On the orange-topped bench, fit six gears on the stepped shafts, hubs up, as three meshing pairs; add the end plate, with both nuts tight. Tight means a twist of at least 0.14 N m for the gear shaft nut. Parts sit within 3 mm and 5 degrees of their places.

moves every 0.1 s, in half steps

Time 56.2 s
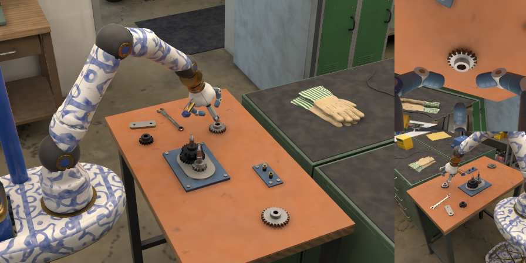C535 R505753638533589530462484591046t500469632i527516632m473515632e441651568

R507508507493500507500
R515518513487500515500
R520528520480500522500
R522530520477500526500
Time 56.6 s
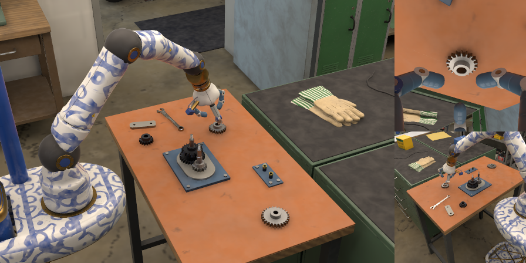C535 R508756640525594522463488592046t500469632i527516632m473515632e447657571

R520534518475500528500
R515536515475500526500
R509536509480500524500
R504532504482500520500
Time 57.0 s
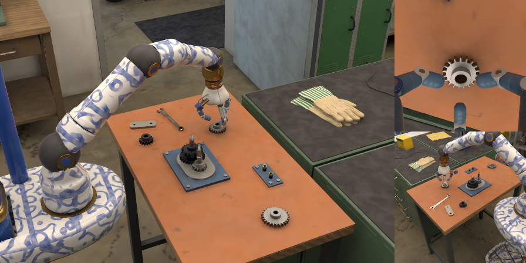C535 R510764643506600505464497593046t500469632i527516632m473515632e458673581

R502532500489500511500
R500528500496500504500
R500516500
hold
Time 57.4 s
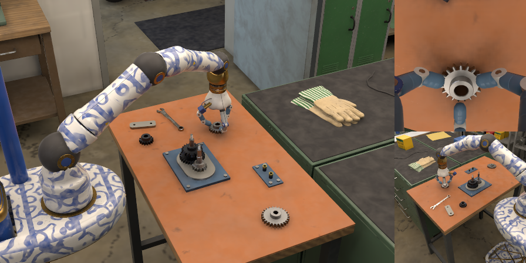C535 R510769643500600500465500594046t500469632i527516632m473515632e460679584

R500500500
hold
Rt500502500i498499500m502499500
Rt500504500i496498500m504498500
R498500500
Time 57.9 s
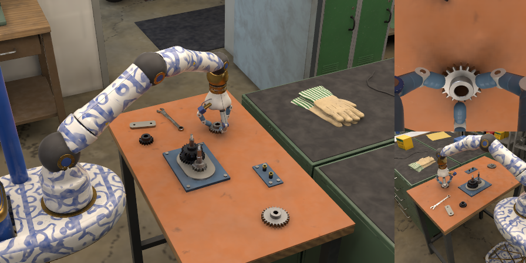C535 R510769643500600500465500594043t500471632i526515632m475514632e460679584

Rt500504500i496498500m504498500
Rt500505500i496498500m504498500
R500500500i496497500
Rt500503500i496497500m504498500
